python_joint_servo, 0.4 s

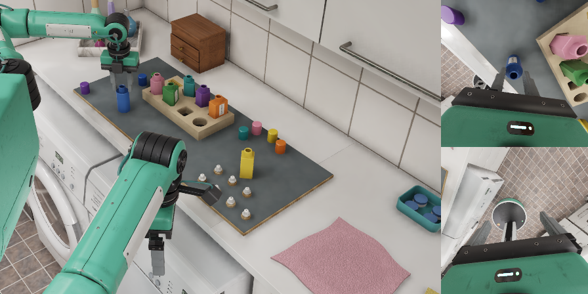R joints 112 45 -89 117 -69 98 -107, 471 -172 306, 0 0 -100, 0 -100 0, 110. L joints 95 122 -99 117 -95 87 -97, 248 650 101, 0 1 -100, 100 -5 0, 38. Torso joints 689. Base. Camera 572 -866 1101, 0 78 -63, 100 3 3
right.servo_j([1.948, 0.785, -1.550, 2.039, -1.200, 1.703, -1.859])
right.gripper.move(0.110)
left.servo_j([1.660, 2.124, -1.722, 2.048, -1.654, 1.521, -1.695])
left.gripper.move(0.038)
torso.move(0.689)
base.move(0.000, 0.000, 0.000)

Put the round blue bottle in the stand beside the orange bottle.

left.servo_j([1.659, 2.124, -1.722, 2.047, -1.652, 1.521, -1.695])
left.gripper.move(0.000)
